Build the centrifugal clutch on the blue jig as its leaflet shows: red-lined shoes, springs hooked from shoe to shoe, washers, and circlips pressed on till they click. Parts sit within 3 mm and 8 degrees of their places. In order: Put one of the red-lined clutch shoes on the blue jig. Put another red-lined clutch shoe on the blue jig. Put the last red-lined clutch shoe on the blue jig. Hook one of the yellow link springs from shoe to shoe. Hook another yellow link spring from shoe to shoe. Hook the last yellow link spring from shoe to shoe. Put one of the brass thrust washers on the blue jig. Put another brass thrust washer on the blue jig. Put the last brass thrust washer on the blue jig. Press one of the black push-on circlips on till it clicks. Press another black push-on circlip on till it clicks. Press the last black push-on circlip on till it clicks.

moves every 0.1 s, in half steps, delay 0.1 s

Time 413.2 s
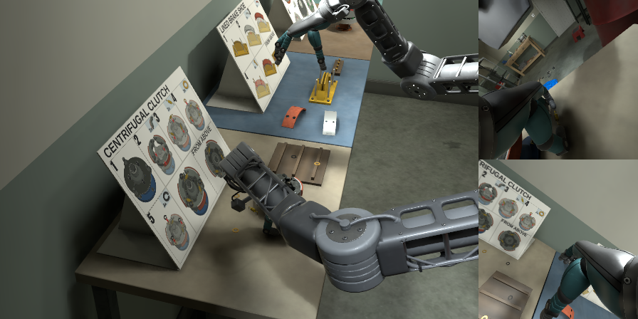C533 R537634574500600500406500533096t515488623i521606624m504606625r487607622e622648585 L526698483503599516401501513024t516480606i517426607m506456574r490460566e542638406

L500494500
L500494500
Li500500499
L500498500
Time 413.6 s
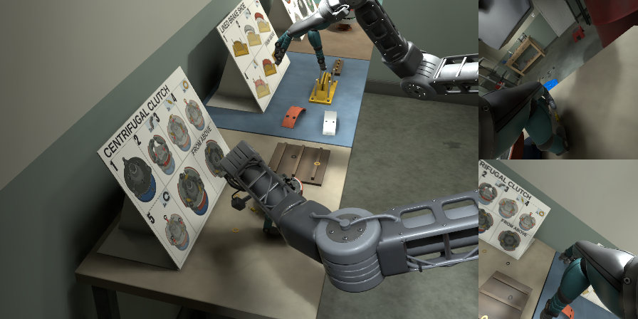C533 R537634574500600500406500533096t515488623i521606624m504606625r487607622e622648585 L526697483502599516401500513024t516480606i516426609m506456574r490460566e542638405

Lt501496500i501506499
Li501505500
Li501505500
Lt500497500i500505500
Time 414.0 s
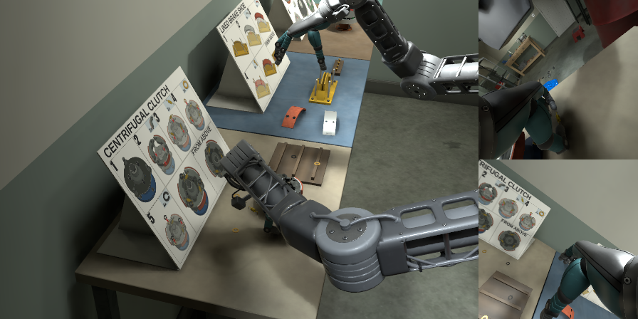C533 R537634574500600500406500533096t515488623i521606624m504606625r487607622e622648585 L526697483502599516401500513019t517478606i517430608m506456574r490460566e542638405

Li500505500
Lt500497500i500505500
Li500503500
Lt500499499i500502499m500500499r500500499
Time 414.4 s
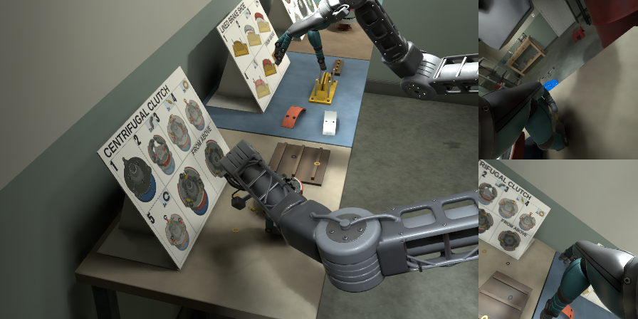C533 R537634574500600500406500533096t515488623i521606624m504606625r487607622e622648585 L526697483502599516401500513014t517475607i517435608m506456574r490460566e542638405

Lt500498499i500503498m500500497r500500497
Lt500497499i501505498
Lm500500497r500500497
Lm500500497r500500497
